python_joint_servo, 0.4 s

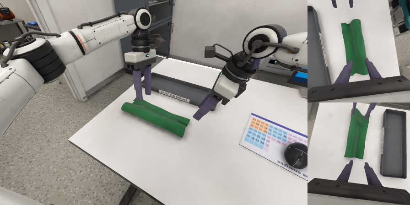R joints 103 21 -98 83 -72 71 -20, 520 -8 96, 6 29 -95, 98 -19 1, 46. L joints 93 29 -83 59 100 -106 -68, 541 215 93, -22 -11 -97, -96 20 20, 50. Torso joints 281. Base. Camera 149 29 437, 70 26 -67, 34 -94 0
right.servo_j([1.796, 0.372, -1.715, 1.446, -1.261, 1.246, -0.342])
right.gripper.move(0.046)
left.servo_j([1.618, 0.501, -1.448, 1.023, 1.743, -1.855, -1.191])
left.gripper.move(0.050)
torso.move(0.281)
base.move(0.000, 0.000, 0.000)

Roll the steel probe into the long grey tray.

right.servo_j([1.841, 0.585, -1.717, 1.689, -1.256, 1.264, -0.309])
right.gripper.move(0.050)
left.servo_j([1.677, 0.303, -1.675, 0.952, 1.884, -1.919, -1.080])
left.gripper.move(0.056)
